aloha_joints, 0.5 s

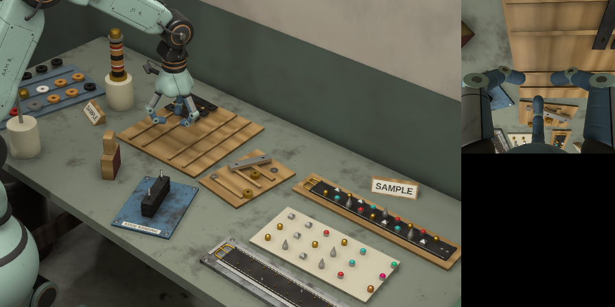R joints 20 14 102 5 54 9, 422 -157 89, -2 0 -100, 85 -52 -1, 41, tips 0 -29 133, 24 14 132, -25 14 132. Torso joints 147. Base. Camera -756 -1236 1133, 65 49 -58, 62 -78 2
[0.354, 0.239, 1.786, 0.079, 0.945, 0.157, 0.29, 0.000, -0.029, 0.133, 0.024, 0.014, 0.132, -0.025, 0.014, 0.132, 0.147, 0.000, 0.000, 0.000]

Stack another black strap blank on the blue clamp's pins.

[0.168, 0.461, 1.468, 0.036, 1.023, -0.008, 0.29, 0.000, -0.029, 0.133, 0.024, 0.014, 0.132, -0.025, 0.015, 0.133, 0.147, 0.000, 0.000, 0.000]
